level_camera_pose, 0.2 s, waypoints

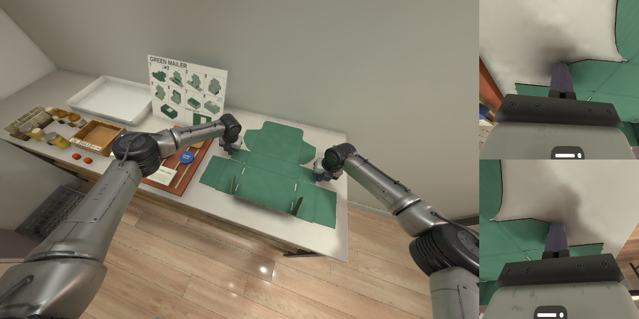R 352 637 308, 1 100 0, 94 -1 -34, 0. L -41 636 448, -1 100 1, 94 1 -33, 0. Base. Head 18 58. Camera 1471, 0 85 53, 100 0 0
R588659327501600500594499466000 L490659362499600501594501467000 B500500500 E500500

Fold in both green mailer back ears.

R587656327500600500594500467000 L491656362500600501594500467001
